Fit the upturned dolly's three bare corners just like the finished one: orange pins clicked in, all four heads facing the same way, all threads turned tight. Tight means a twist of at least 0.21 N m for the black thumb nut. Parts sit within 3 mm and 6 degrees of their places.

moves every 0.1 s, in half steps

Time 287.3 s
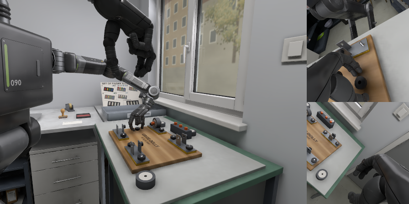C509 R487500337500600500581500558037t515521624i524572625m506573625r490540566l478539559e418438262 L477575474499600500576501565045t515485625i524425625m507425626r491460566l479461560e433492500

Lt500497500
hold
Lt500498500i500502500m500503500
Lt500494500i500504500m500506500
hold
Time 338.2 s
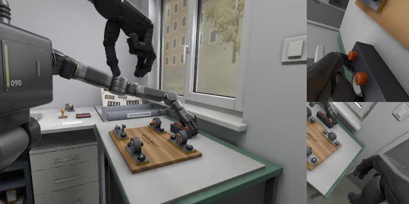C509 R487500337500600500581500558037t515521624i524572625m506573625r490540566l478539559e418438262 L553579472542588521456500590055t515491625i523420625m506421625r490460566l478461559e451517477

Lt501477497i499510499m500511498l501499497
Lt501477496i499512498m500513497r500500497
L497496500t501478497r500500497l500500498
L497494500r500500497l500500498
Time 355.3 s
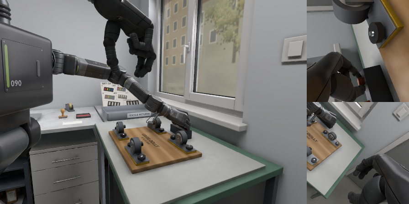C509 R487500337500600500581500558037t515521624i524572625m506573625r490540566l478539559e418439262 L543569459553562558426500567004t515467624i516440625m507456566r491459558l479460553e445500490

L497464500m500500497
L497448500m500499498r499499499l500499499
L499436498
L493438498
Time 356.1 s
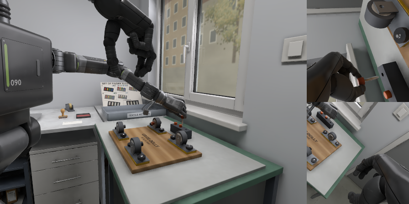C509 R487500337500600500581500558037t515521624i524572625m506573625r490540566l478539559e418438262 L536553457553562558426500567005t515467624i516440625m507455562r490457556l478458551e440491495

L392490461t501488496i502512496e463502527
L383486450t501486495i502514495e467502523
L381492439t502483494i503517494e482506513
L401492437498508504500t502481493i504519492
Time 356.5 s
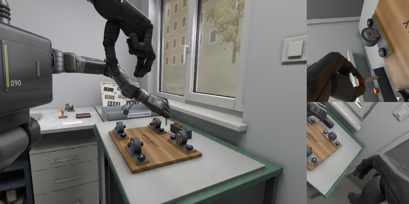C509 R486500337500600500581500558037t515521624i524572625m506573625r490540566l478539559e418439262 L513551447553562558426501567004t515467624i516440625m507455562r490457556l478458551e434492500

L429494448492526509500t502479492i504522491
L452496462489546518500t503477491i504524489
L468496475486562523500t502479492i502521491
L480494483486560523500t503477491i504523490
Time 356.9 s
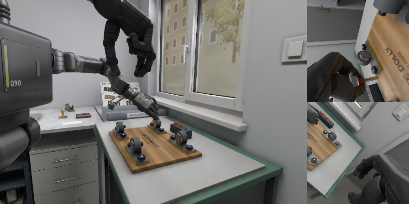C509 R486500337500600500581500558037t515521624i524572625m506573625r490540566l478539559e418438262 L501551438559571537448498586004t515466624i516440625m507455562r490457556l478458551e424489505

L488494489487548519500e472460511
L494496490493538517500e496454501
Re500498500 L495496488495534515500t504481493i498521491e511440491
L494496490496530514500t507480492i497523489e521428479
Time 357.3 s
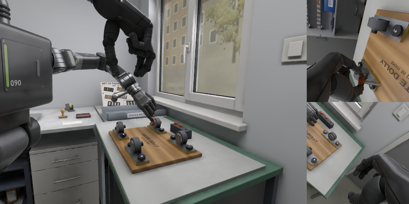C509 R486500337500600500581500558037t515521624i524572625m506573625r490540566l478539559e418438262 L499551435558580514477499597002t511465623i521441625m507455562r490457556l478458551e422480506

L493496492496526511500t508487496i497516494l500500499e524430476
L497498497499520508500t507488497i502512496
L500496497501518507500t504490497i501509497
L496502495501518510500t501490497e504514502
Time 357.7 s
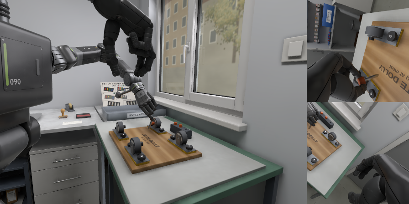C509 R486500337500600500581500558037t515521624i524572625m506573625r490540566l478539559e418438262 L499551434554584505492499600004t518467624i516440625m507455562r490457556l478458550e425470503

L493498492498518510500t499490497i501510497
L495496491498520510500
L495498494499520508500
L495498488502534514500
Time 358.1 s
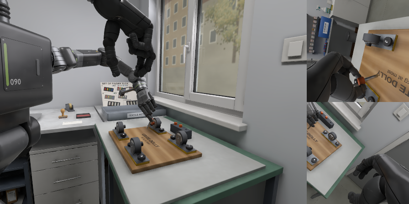C509 R486500337500600500581500558037t515521624i524572625m506573625r490540566l478539559e418438262 L498551432548588497506500600004t517467624i515440625m507455562r490457556l478458550e426476504

L494500481504554523500
L496502474506566529500t500490497i502512496
L498502470511570528500t500487496i502514495
L502506469515568527500t501484495i503517494
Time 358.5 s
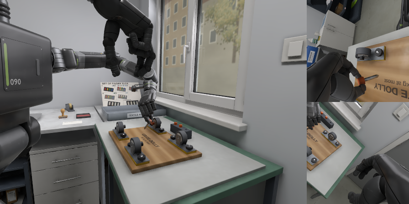C509 R486500337500600500581500558037t515521624i524572625m506573625r490540566l478539559e418438262 L496552427528595485547500588004t516467624i516440625m507455562r490457556l478458550e438480496

L505508472518568524500t501482494i503519493
L509512474522568523500t501480492i504521491
L513514475525568520500t501477491i504524489
L517514477527568516500
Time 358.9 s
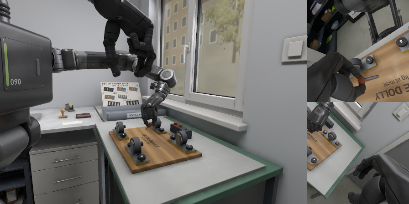C509 R487500337500600500581500558037t515521624i524572625m506573625r490540566l478539559e418438262 L497555422506599491583500555003t516466624i518440625m507455562r490457556l478458550e457482475

L517516480529570512500i502524489e566508374
L517516483532570509500t506478491e553506372
L519516486534568505500e539510379
L521514487533568501500t510478491e525508391
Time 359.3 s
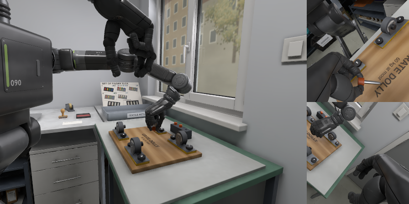C509 R487500337500600500581500558037t515521624i524572625m506573625r490540566l478539559e418438262 L501558418499599512600500509002t512465623i520441625m507455562r490457556l478458550e468485450

L518518490533570498500e517508403
L518518490533570493500e507502423
L516520491531570490500e503504445
L516518491529570485500e500498460
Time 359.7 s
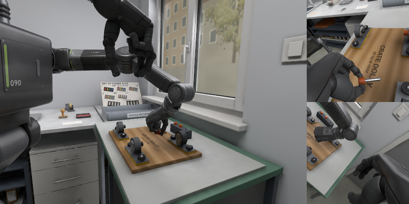C509 R487500337500600500581500558037t515521624i524572625m506573625r490540566l478539559e418438262 L506562416514594531591500459003t515466624i520441625m507455562r490457556l478458550e470486433

L516518494527570482500t506479492i500520491e500498476
L516516494523568478500t506477491i501523490e501498492
L513518494520566477500t505479492i500520491e500502503
L510516497514556480500t503483494i502515494r500499500e500508513
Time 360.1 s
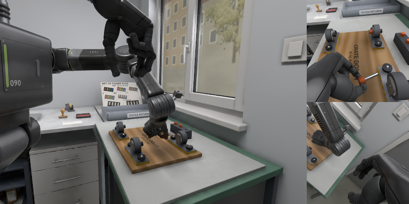C509 R487500337500600500581500558037t515521624i524572625m506573625r490540566l478539559e418438262 L511566414543584533561500421004t519467624i516441625m507455562r490457556l478458550e470486431

L507512499510542484500t500490497i501508497m500499500e500508513
L504506499505524490500t499490497i501509497
L501500502502510496500
hold
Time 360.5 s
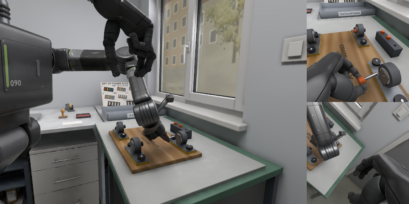C509 R487500337500600500581500558037t515521624i524572625m506573625r490540566l478539559e418438262 L512568414555579526543500410005t519467624i516440625m507455562r490457556l478458550e470486433

Lt499490497
L498498501
hold
L498498501500504500500t500488497i502513496l500500501
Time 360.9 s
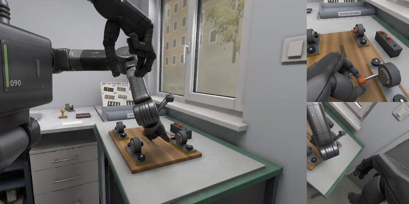C509 R487500337500600500581500558037t515521624i524572625m506573625r490540566l478539559e418438262 L513568414555579526543500410005t518467624i516440625m507455562r490457556l478458550e470486433

L503500503501516502500t500486496i502515495e499506520
L508502506500524503500
L509502508498518501500
L509498508l501500500
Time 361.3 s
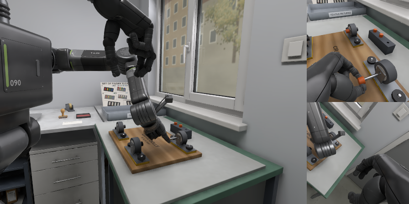C509 R487500337500600500581500558037t515521624i524572625m506573625r490540566l478539559e418438262 L514568414557580519532500405004t517466624i516440625m507455562r490456556l478458551e470487436

L509498508
L512498508
L511498506
L509498508497500497500
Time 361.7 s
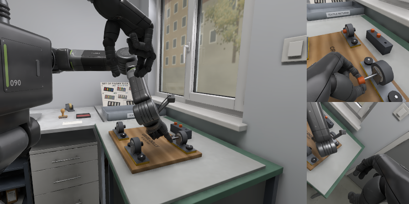C509 R487500337500600500581500558037t515521624i524572625m506573625r490540566l478539559e418438262 L517568415557580519532500405004t517466624i516440625m507455562r490456556l478458551e470487437

L507498508488500492500t499484494i503518493e496500530
L504498507478500490500t499480492i504522491e493508553
L502498509473500487500t500477491i505525489e489512567
L504498507t501474489i506528487
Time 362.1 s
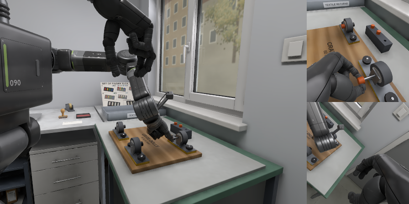C509 R486500337500600500581500558037t515521624i524572625m506573625r490540566l478539559e418438262 L518568416562578509531486406004t516466624i516440625m507455562r490456556l478458551e469488446

L506498500517502507500t502471487i506531484
L507496496546502523500t502470486i506532483
L503498492551500525500t502471487i506531484
L502498493531500515500t502470486i506533483
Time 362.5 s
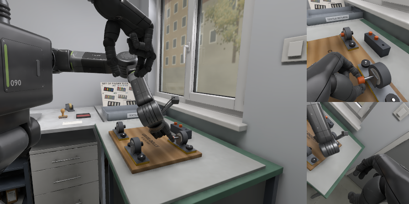C509 R487500337500600500581500558037t515521624i524572625m506573625r490540566l478539559e418438262 L519568417554580526531510406003t516465624i516440625m507455562r490456556l478458551e470491435

L500498500497500497500
L498498507474500485500
L499496508477500488500
hold
